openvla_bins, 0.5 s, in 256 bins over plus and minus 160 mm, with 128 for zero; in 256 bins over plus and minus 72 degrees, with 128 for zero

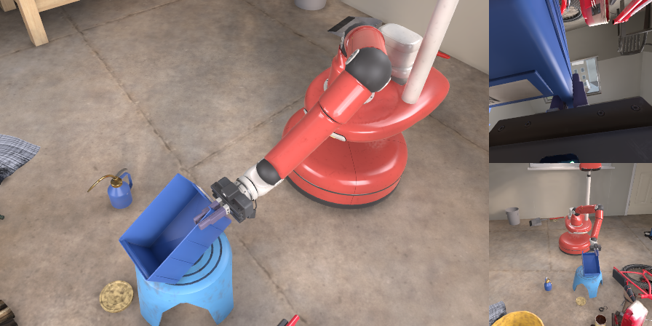R -104 141 1027, -77 53 -36, 64 57 -52, 9. Camera 1252, 3 -69 -73

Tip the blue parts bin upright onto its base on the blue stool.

152 143 171 104 106 147 0
